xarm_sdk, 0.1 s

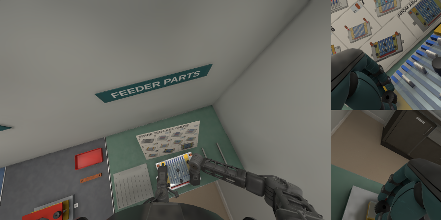R 72 -199 62, -1 0 -100, -100 -4 1, 18, tips 15 30 125, 24 63 126, 7 63 126, -10 40 66. L 110 7 62, 1 0 -100, -100 -3 -1, 18, tips 15 -29 125, 24 -62 126, 6 -63 126, -10 -41 65. Base. Head 0 69. Camera 216 0 992, 36 0 -93, 0 -100 0
right.set_servo_cartesian([72.3, -199.1, 61.9, 179.7, 0.2, -87.7])
right.set_gripper_position(156)
right.move_thumb(14.8, 30.0, 124.6)
right.move_index(24.1, 62.5, 125.6)
right.move_middle(6.7, 62.8, 125.7)
right.move_ring(-9.9, 40.3, 66.1)
left.set_servo_cartesian([109.6, 6.6, 62.0, -179.4, 0.2, -88.2])
left.set_gripper_position(162)
left.move_thumb(15.1, -29.2, 124.8)
left.move_index(24.3, -62.1, 126.4)
left.move_middle(5.9, -62.9, 125.6)
left.move_ring(-10.4, -40.7, 65.4)
base.move(0.0, 0.0, 0.0)
head.move(0.0, 68.8)

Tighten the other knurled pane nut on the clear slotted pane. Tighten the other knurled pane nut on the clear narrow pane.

right.set_servo_cartesian([72.4, -199.1, 62.1, 179.7, 0.2, -91.2])
right.set_gripper_position(11)
right.move_thumb(15.8, 42.0, 120.6)
right.move_index(23.1, 56.5, 123.6)
right.move_middle(5.7, 53.8, 122.7)
right.move_ring(-9.9, 40.3, 63.1)
left.set_servo_cartesian([109.7, 6.5, 62.0, -179.4, 0.2, -90.7])
left.set_gripper_position(18)
left.move_thumb(16.0, -43.2, 120.8)
left.move_index(23.4, -57.8, 124.4)
left.move_middle(6.5, -56.4, 123.0)
left.move_ring(-10.4, -40.7, 62.4)
base.move(0.0, -0.1, 0.0)
head.move(0.1, 68.6)
